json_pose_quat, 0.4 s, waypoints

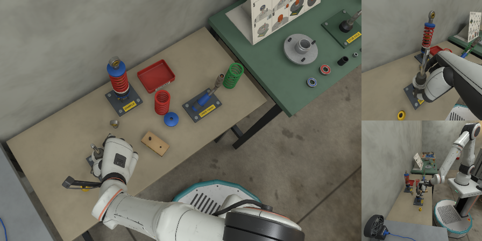R 601 32 135, 43 12 -90, 25 -97 -1, 40, tips 22 25 177, 21 108 178, 9 63 90, -14 61 80, -31 59 73. Camera 343 91 1092, 11 -31 -94, -82 -56 9
{"arm": {"position": [0.601, 0.032, 0.135], "rotation": [0.035, -0.966, -0.123, -0.225], "gripper": 0.040, "thumb": [0.022, 0.025, 0.177], "index": [0.021, 0.108, 0.178], "middle": [0.009, 0.063, 0.090], "ring": [-0.014, 0.061, 0.080], "little": [-0.031, 0.059, 0.073]}}

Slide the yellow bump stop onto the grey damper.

{"arm": {"position": [0.599, 0.031, 0.141], "rotation": [0.031, -0.966, -0.123, -0.226], "gripper": 0.045, "thumb": [0.021, 0.019, 0.177], "index": [0.021, 0.114, 0.178], "middle": [0.009, 0.062, 0.103], "ring": [-0.014, 0.059, 0.090], "little": [-0.030, 0.056, 0.081]}}
